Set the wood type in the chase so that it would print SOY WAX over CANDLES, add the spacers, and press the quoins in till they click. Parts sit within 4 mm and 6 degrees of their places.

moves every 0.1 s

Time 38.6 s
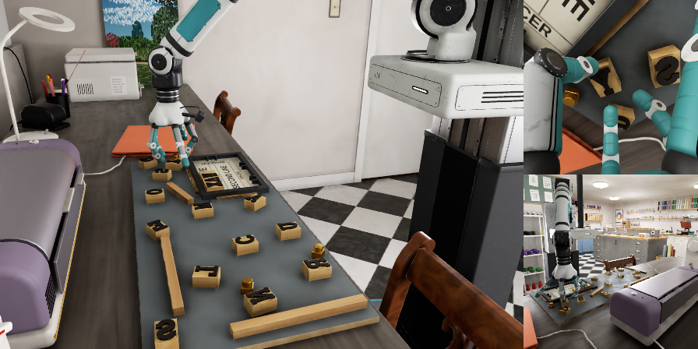C522 R440594521500600500402500482052t500466647i609465633m520528646r480528646l388463629e516466505

R501504499
R501508499t500502500m499499500r500499500
R501510499t500505500m497496500r502497500
R501507500t500505500
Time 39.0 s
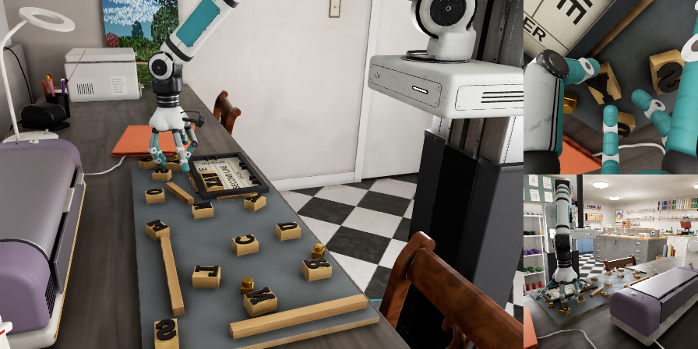C522 R440598520500600500402500482048t500469647i609465633m519526647r481526646l388463629e515468505

R501503500t500505500m497496500r502497500
Rm498497500r502497500
Rt500501499m500499500r500501500
Rt500502499i502499498m499499500r501499500l502501502
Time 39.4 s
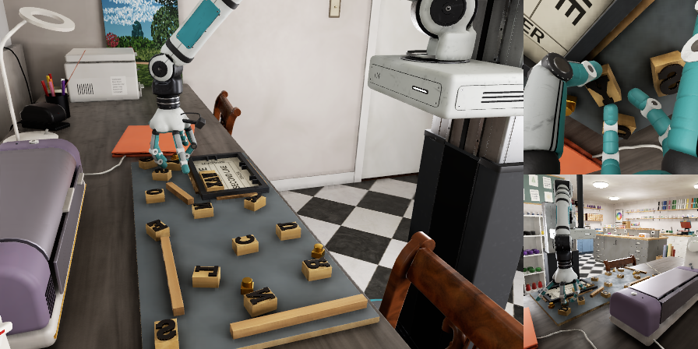C522 R440599520500600500402500482043t500472647i609465633m517523647r482525646l388463629e515468505

Rt500503498i501499499m499499499r501498499l504501504
R501494500t500503499l505502504
R501488500i500500499l505502504
R501481500t500502500l503501502
